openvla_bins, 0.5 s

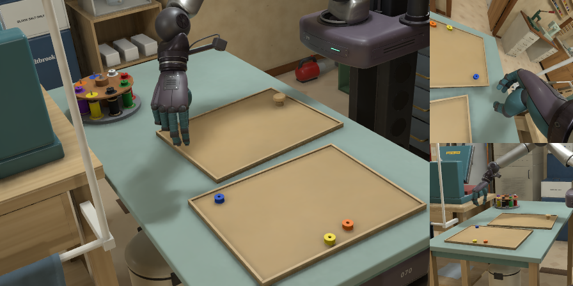R -67 -18 1202, 10 86 51, -10 52 -85, 29, tips 15 25 124, 24 69 125, 6 69 125, -10 40 66, -21 39 60. Base. Camera 1501, -10 -86 -51

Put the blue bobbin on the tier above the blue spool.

170 192 112 125 108 117 79 128 128 128 128 128 128 128 128 128 128 128 128 128 128 128 128 128 128
